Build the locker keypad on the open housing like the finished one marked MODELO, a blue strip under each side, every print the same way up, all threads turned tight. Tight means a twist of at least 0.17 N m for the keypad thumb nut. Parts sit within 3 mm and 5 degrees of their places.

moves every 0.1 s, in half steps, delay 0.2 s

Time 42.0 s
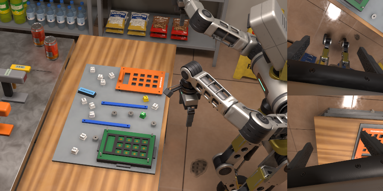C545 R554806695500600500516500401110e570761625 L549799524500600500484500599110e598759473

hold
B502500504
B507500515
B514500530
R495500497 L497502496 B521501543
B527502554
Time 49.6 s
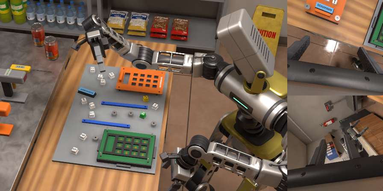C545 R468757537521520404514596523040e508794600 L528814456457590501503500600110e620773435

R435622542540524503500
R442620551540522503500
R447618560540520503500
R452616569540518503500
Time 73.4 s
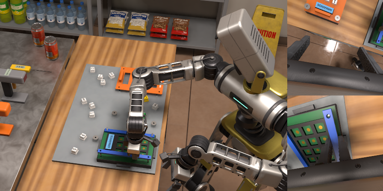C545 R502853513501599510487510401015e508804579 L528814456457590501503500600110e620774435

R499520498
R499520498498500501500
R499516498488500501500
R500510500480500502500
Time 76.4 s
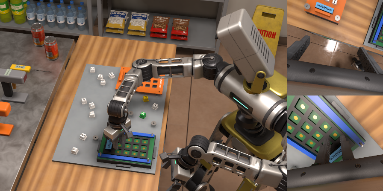C545 R482850525503600497427500432034e508804593 L528814456457590501503500600110e620774435

R396498556494598502500
R399500555494594502500
R416506546496578501500
R442514530497552503500
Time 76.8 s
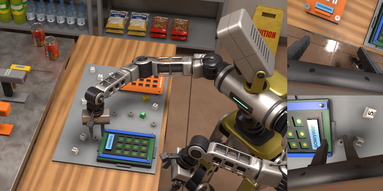C545 R459850539500600491400500502034e508803596 L528814456457590501503500600110e620774435

R469512515499530504500
R489506505
hold
hold
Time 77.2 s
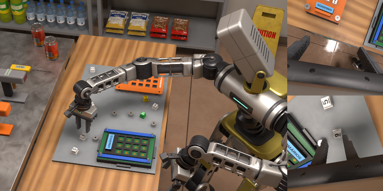C545 R445852546495599489411500545034e508802593 L528814456457590501502500600110e620774435

hold
hold
R500500500500514500500
R498500501500530500500
R498500501500556500500
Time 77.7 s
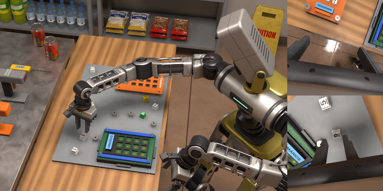C545 R445852546494599490411500546034e508802593 L528814456457590501503500600110e620774435

R498500499500578500500
R498500501500590500500
R498500501500598500500
R498500501500600500500
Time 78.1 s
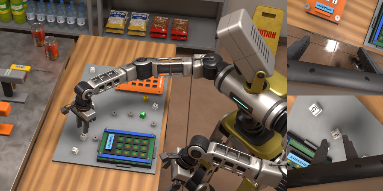C545 R445852546491599493436500577034e508802593 L528814456457590501503500600110e620774435

R498502501500598500500
R499506502500592500500
R501512502500580500500
R501534502500554500500
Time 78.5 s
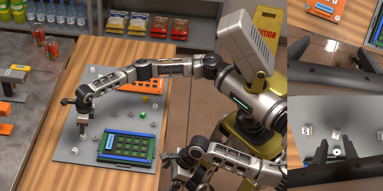C545 R444852547488599501505500600034e508803590 L528814456457590501503500600110e620774435

R500554500500530500500
R500550500
R500534500
R500520500
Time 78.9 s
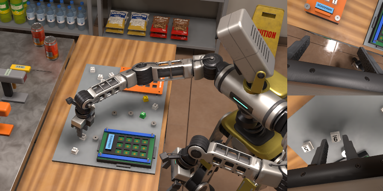C545 R444859547490599506547500588034e508805586 L528814456457590501503500600110e620774435

R500510500500500500466
hold
hold
hold
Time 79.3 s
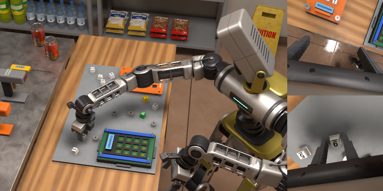C545 R444865547490599506548500588034e508807586 L528814456457590501503500600110e620774435

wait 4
R500498500
hold
hold
hold
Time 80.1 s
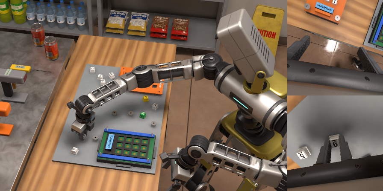C545 R444864547490599506548500588019e508807586 L528814456457590501503500600110e620774435

R504476499500496500500
R510452499500486500500
R522434496500462500500
R536430494500438500500
R548452492500418500500
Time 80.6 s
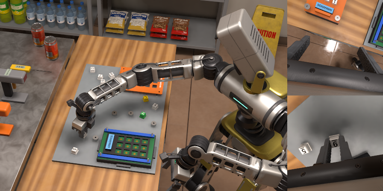C545 R445859547489599505544500590019e508806588 L528814456457590501503500600110e620774435

R554482492499404498500
R558500491499400498500
R560502491499400498500
R560500491500400500500
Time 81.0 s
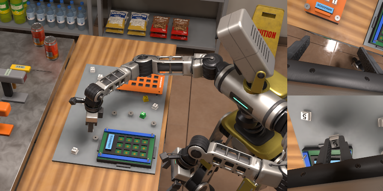C545 R455849545488599499486500599019e509803600 L528814456457590501503500600110e620774435

R560500491500400500500
R560502493499400498500
R558500493499398498500
R560498493500398500500
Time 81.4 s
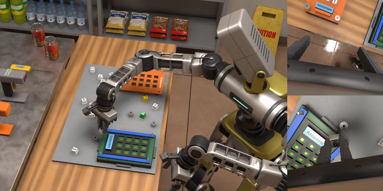C545 R468849543492599491421499561019e511804609 L528814456457590501503500600110e620774435

R560500493500400500500
R561500494502400499500
R559500495502398499500
R559500495500398500500
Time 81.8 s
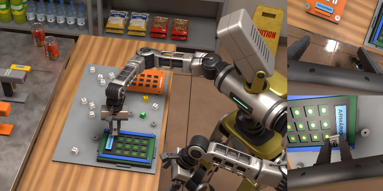C545 R482849541501599488401500488019e512804612 L528814456457590501503500600110e620774435

R561502494499400498500
R557502496499404498500
R551506497500412500500
R539516499500434500500
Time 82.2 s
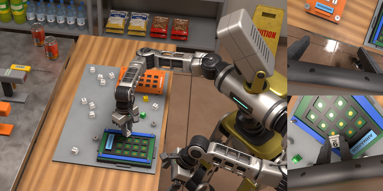C545 R495849540509599493438500422019e512804612 L528814456457590501503500600110e620774435

R525524499500458500500
R510516499499480498500
R502504499
R500500500500500500500
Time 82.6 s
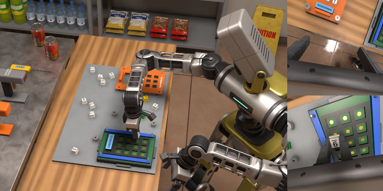C545 R504852540512599498484500401019e512806611 L528814456457590501503500600110e620774435

hold
R500502500
R498512501
R498522501
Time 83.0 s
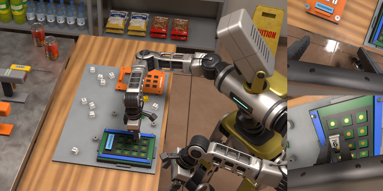C545 R504853540512599498487500401019e512806611 L528814456457590501503500600110e620774435

R500526500e500500500
R500522500
R500512500
hold
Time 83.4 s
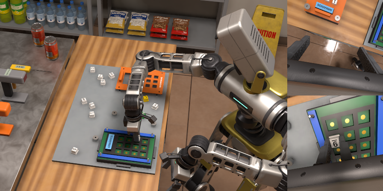C545 R504857540512599498487500401019e512807611 L528814456457590501503500600110e620774435

hold
hold
R500500500500500500510
R500500500500500500506
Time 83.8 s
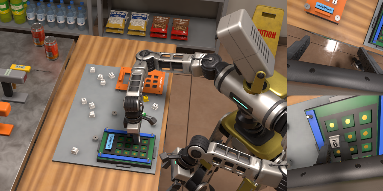C545 R504859540512599498487500401019e512807611 L528814456457590501503500600110e620774435

hold
hold
R500488500
R500468500
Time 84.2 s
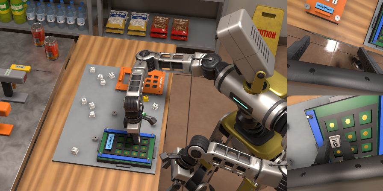C545 R504859540512599498487500401025e512807611 L528814456457590501503500600110e620774435

R501454502
R500454508501502502500
R504468528501508504500
R509486558501514504500
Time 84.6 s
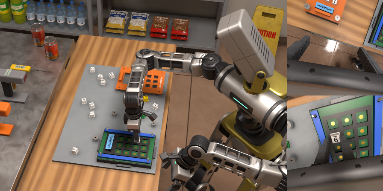C545 R504851540512599498487500401025e512805611 L528814456457590501503500600110e620774435

R512498588502520506509
R517502612502526508500
R519502620503528510500
R518502616505528509500
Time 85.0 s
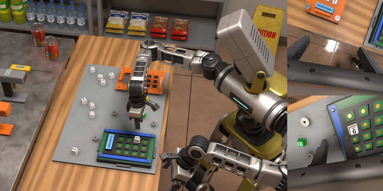C545 R506848555507600498474500403034e516801623 L528814456457590501503500600110e620774435

R513508594504522507500
R509518564503514503500
R504520536502508501500
R502510514
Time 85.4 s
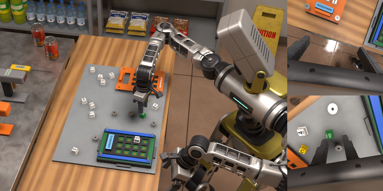C545 R510850578500600500457500410034e533793645 L528814456457590501503500600110e620774435

hold
R500500500500500500500
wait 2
R498522501500504500500
R499544502500506500500
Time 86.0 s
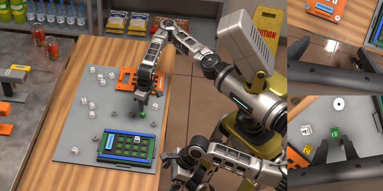C545 R511852581500600500455500411034e537790648 L528814456457590501503500600110e620774435

R499550502500504500500
R499546502500502500500
R500534500
R500518500500500500466
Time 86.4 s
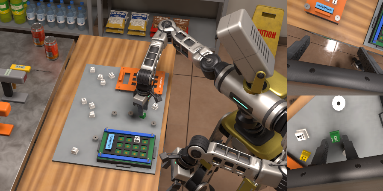C545 R510861581500600500452500412034e536791647 L528814456457590501503500600110e620774435

R500506500
R500502500
hold
hold
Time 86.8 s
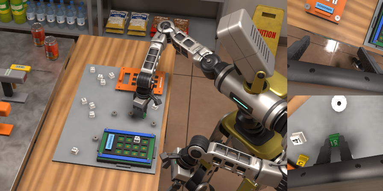C545 R510864581500600500452500412019e535792647 L528814456457590501503500600110e620774435

hold
R500478494500506500500
R501454481500516500500
R502434451500538500500
R506432421500562500500
R506456400500578500500
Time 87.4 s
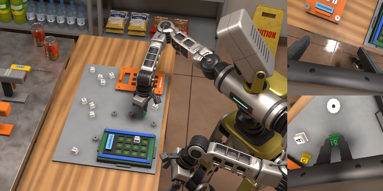C545 R510857578500600500443500418019e535792646 L528814456457590501503500600110e620774435

R505484390500588500500e425538403
R506498386500592500500e432532391
R506502388498592501500
R507512410498574501500
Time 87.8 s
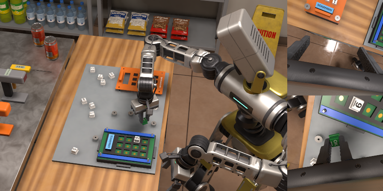C545 R512849553500600501404501473019e517801624 L528814456457590501502500600110e620773435

R506520442500548500500
R502518472500524500500
hold
R500500500498502501500
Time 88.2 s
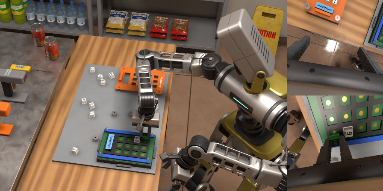C545 R513852539501600501401500511019e512806611 L528814456457590501502500600110e620774435

R500500500
hold
R500510500
R500520500
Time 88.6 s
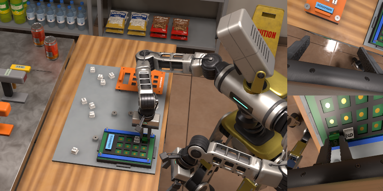C545 R513853538500600500401500513019e512806610 L528814456457590501503500600110e620774435

R500524500
R500524500
R500516500
hold
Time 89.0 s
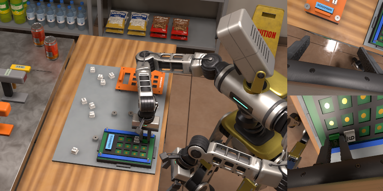C545 R513857538500600500401500513019e512808610 L528814456457590501503500600110e620774435

hold
R500500500500500500510
R500500500500500500506
hold
hold
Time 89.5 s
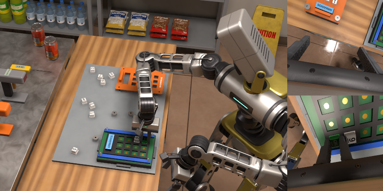C545 R513858538500600500401500513022e512808611 L528814456457590501503500600110e620774435

R500492500
R500470500
R489456497498508501500
R462462490492526502500
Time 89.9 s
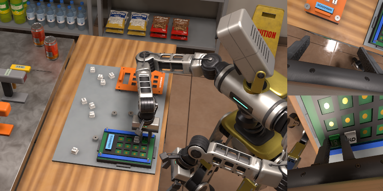C545 R513858538500600500401500513025e512808611 L528814456457590501503500600110e620774435

R428476484487548504500
R393490477479572508500
R367498473475588516509
R357500474477594521500
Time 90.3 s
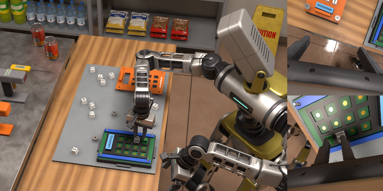C545 R504850536498600494405500533025e512806611 L528814456457590501503500600110e620774435

R353498475480596525500
R351498477485596527500
R358498479490592530500
R374498483496584528500
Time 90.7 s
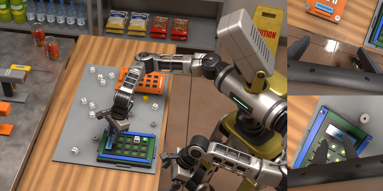C545 R473849531476596486449500586034e510807606 L528814456457590501502500600110e620774435

R390496487499574525500
R414504490500558521500
R440514495503542516500
R468512497503524510500
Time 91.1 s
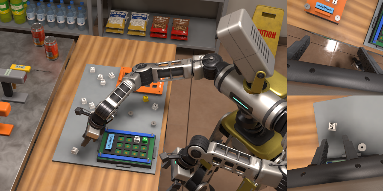C545 R445849528455589505511500599034e508807586 L528814456457590501502500600110e620773435

R489504497502508506500
hold
hold
R500524500500504500500
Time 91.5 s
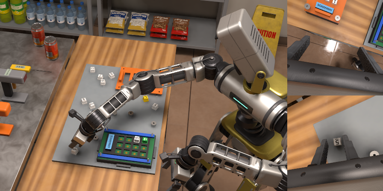C545 R437851527451586516532500595034e510806574 L528814456457590501503500600110e620773435

R501544502500510500500
R501552502500508500500
R500548500500504500500
R500534500
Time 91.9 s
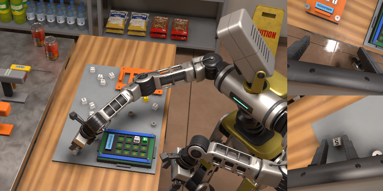C545 R437856527451585518535500594034e510808572 L528814456457590501503500600110e620774435

R500518500500500500466
hold
R500502500
hold
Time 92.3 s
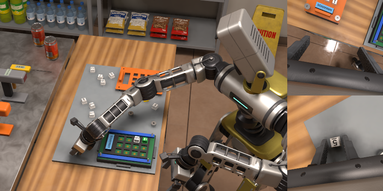C545 R437863527452585519537500593024e511811571 L528814456457590501503500600110e620774435

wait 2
R502480499500496500500
R506456498500486500500
R516434497500466500500
R529430498500442500500
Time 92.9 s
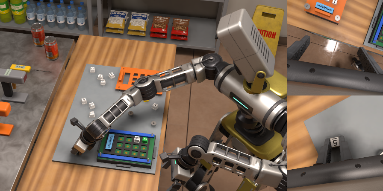C545 R437862527451585519535500594019e511811572 L528814456457590501503500600110e620774435

R539452497500422500500
R548480494499408498500
R555496494499402498500e508494598
R557500494500400500500e513492586
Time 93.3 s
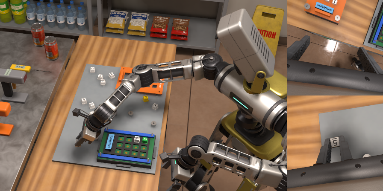C545 R443849527447585498495500600019e508807590 L528814456457590501503500600110e620774435

R559502495500400500500
R562500496499400498500
R562500498499400498500
R561500503498402499500
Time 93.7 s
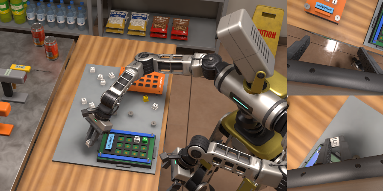C545 R455848525463585463429499570019e511806608 L528814456457590501503500600110e620774435

R562500505498402499500
R564500506500402500500
R564500506500400500500
R562500511500400500500
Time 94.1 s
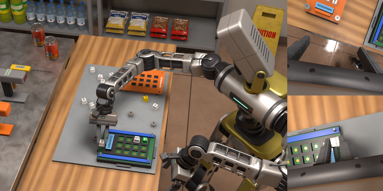C545 R469848526499585448400500502019e512807613 L528814456457590501503500600110e620774435

R560500513500402500500
R559500516500402500500
R555502517500406500500
R549506517500414500500
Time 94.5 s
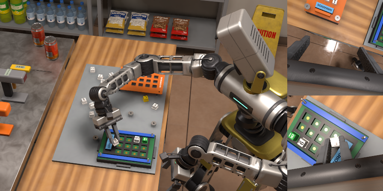C545 R483848528535585461426500433019e510808604 L528814456457590501503500600110e620774435

R535516513500436500500
R521520508500460500500
R510516505500482500500
hold
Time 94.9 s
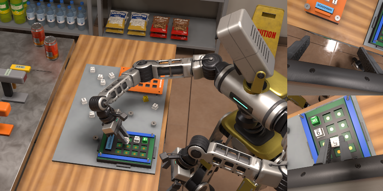C545 R493850531551585489479500402019e509808595 L528814456457590501503500600110e620774435

hold
hold
R500512500
R500524500
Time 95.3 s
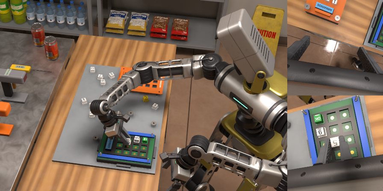C545 R495852532552585493487500401019e509809594 L528814456457590501503500600110e620774435

R500526500
R500522500
R500514500
hold
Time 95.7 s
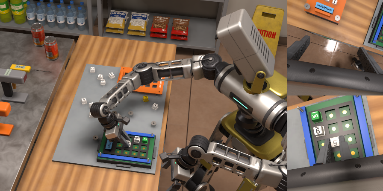C545 R495856532552585493487500401019e509811594 L528814456457590501503500600110e620774435

hold
R500502500500500500510
R500502500500500500506
hold
hold
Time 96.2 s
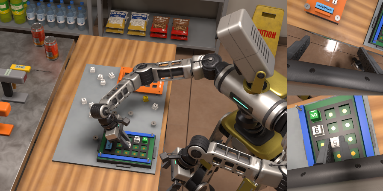C545 R495857532552585493486500401026e509811594 L528814456457590501503500600110e620774435

R500486500
R500466500
R495458504501508502500
R486464510502524506500
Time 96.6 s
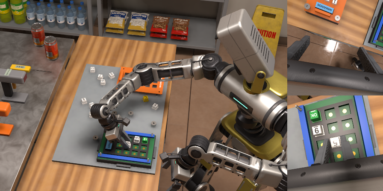C545 R495857532552585493487500401025e509811594 L528814456457590501503500600110e620774435

R473478521503548510500
R459492531504574513500
R450500542508590514509
R445502548512596513500
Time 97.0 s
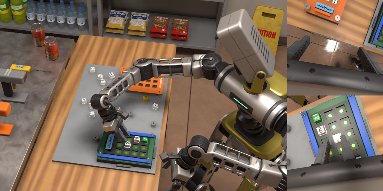C545 R492849534546587485467500405025e509808600 L528814456457590501503500600110e620774435

R443502548514598512500e524476572
R442502551517600509500
R443500554518600505500
R446502558519598501500
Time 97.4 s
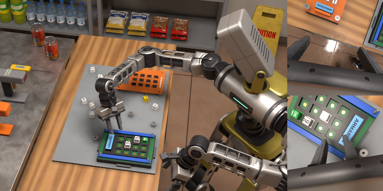C545 R480849544518593469413500450034e514804618 L528814456457590501503500600110e620774435

R449502559518598499500
R451500558520600496500
R451500558519600492500
R452502556516600489500
